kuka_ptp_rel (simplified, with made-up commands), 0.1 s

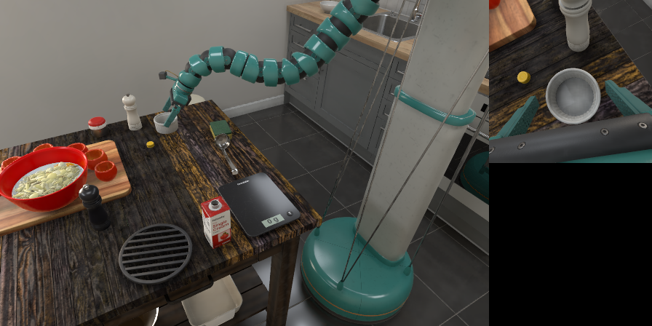R joints 46 12 -14 18 -11 -25 -22, 735 -483 57, 56 -14 -82, -25 -97 0, 110. Torso joints 829. Camera 978 631 702, -36 -69 -62, -89 46 0

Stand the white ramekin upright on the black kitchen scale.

PTP_REL {A1 0.22, A2 0.18, A3 0.14, A4 -0.56, A5 0.33, A6 0.56, A7 0.24}
